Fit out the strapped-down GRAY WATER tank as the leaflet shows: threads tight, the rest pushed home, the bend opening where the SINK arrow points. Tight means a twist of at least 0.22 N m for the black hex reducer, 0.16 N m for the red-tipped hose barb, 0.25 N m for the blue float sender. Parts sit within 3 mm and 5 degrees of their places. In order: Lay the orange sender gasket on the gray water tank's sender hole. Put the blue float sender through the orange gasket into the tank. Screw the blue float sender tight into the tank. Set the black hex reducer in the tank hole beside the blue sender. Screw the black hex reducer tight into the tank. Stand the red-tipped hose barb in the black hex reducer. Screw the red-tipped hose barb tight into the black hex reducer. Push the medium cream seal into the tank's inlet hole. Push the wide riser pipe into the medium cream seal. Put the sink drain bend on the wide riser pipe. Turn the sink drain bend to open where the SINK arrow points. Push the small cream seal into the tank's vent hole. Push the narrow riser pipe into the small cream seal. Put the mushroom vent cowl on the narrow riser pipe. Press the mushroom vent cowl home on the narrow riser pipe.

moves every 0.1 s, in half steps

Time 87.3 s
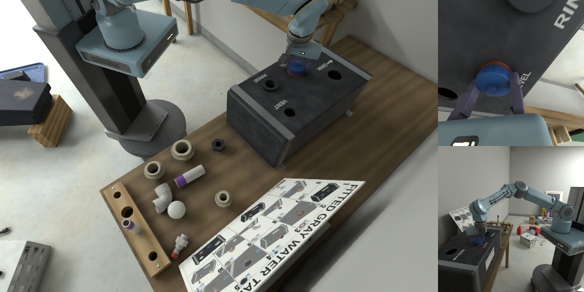C560 R560638412500600500406500535052e481565407

hold
hold
hold
R500500500
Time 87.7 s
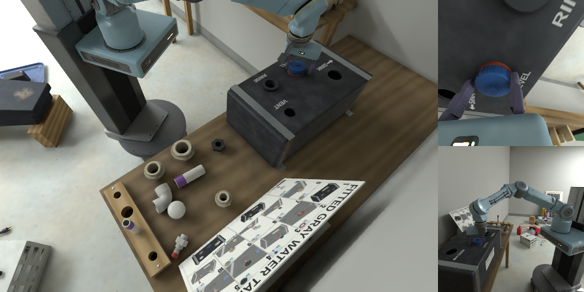C560 R560638412500600500407500538065e482565407

R496500503
R492500503
hold
hold
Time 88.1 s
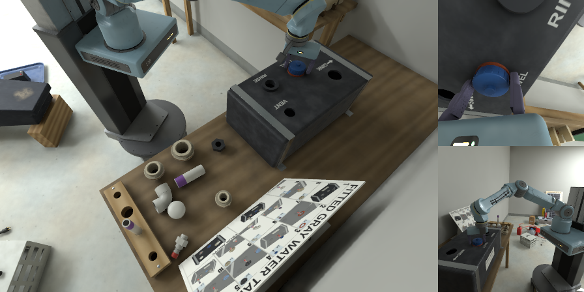C560 R559638413500600500408500538065e481564407

hold
R498474500
R495450497
R472452480496496499500
